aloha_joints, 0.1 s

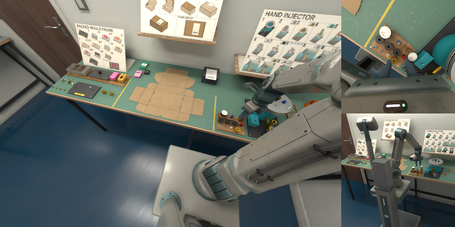R joints 49 10 30 127 -7 44 -59, 404 -135 108, 1 0 -100, 70 -71 1, 37. Torso joints 464. Base. Camera -10 168 635, 51 14 -85, 26 -97 0
[0.851, 0.181, 0.517, 2.217, -0.125, 0.760, -1.026, 0.34, 0.464, 0.000, 0.000, 0.000]

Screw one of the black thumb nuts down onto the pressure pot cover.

[0.850, 0.185, 0.521, 2.236, -0.119, 0.744, -1.039, 0.34, 0.464, 0.000, 0.000, 0.000]
